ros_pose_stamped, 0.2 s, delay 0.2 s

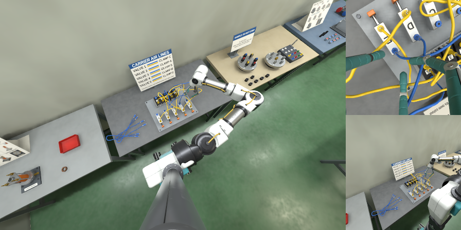R 474 -430 188, 9 18 -98, 85 49 17, 44, tips 0 -47 200, 17 10 200, -17 10 200. Base. Head -28 69. Camera 24 -38 1141, 32 -16 -93, -46 -89 0
pose: {position: {x: 0.4739, y: -0.4295, z: 0.1880}, orientation: {x: -0.494, y: -0.863, z: -0.101, w: 0.006}}
gripper: {position: 0.0440}
thumb: {thumb_x: 0.0000, thumb_y: -0.0468, thumb_z: 0.2000}
index: {index_x: 0.0167, index_y: 0.0098, index_z: 0.1998}
middle: {middle_x: -0.0165, middle_y: 0.0097, middle_z: 0.1997}
base: {forward: 0.0000, left: 0.0000, turn_left: 0.000}
head: {pan: -0.482, tilt: 1.200}

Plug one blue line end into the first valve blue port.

pose: {position: {x: 0.4738, y: -0.4289, z: 0.2670}, orientation: {x: -0.494, y: -0.864, z: -0.100, w: 0.008}}
gripper: {position: 0.0447}
thumb: {thumb_x: 0.0000, thumb_y: -0.0470, thumb_z: 0.2001}
index: {index_x: 0.0169, index_y: 0.0101, index_z: 0.1999}
middle: {middle_x: -0.0172, middle_y: 0.0106, middle_z: 0.1999}
